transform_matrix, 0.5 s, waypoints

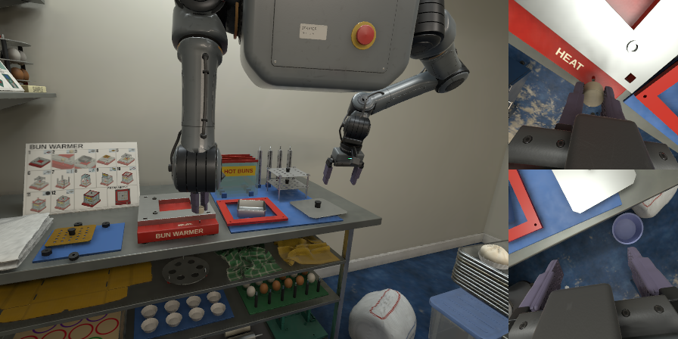R 296 -225 217, 34 1 -94, 0 -100 -1, 94. L 300 272 106, 0 0 -100, 68 -73 0, 28. Base. Camera -614 198 482, 96 -12 -25, -11 -99 5
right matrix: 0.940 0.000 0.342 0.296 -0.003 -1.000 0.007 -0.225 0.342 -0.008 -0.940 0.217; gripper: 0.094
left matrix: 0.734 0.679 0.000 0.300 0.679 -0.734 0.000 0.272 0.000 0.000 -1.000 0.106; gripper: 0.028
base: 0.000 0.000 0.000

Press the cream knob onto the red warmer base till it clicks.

left matrix: 0.734 0.679 0.000 0.302 0.679 -0.734 0.000 0.272 0.000 0.000 -1.000 0.093; gripper: 0.000
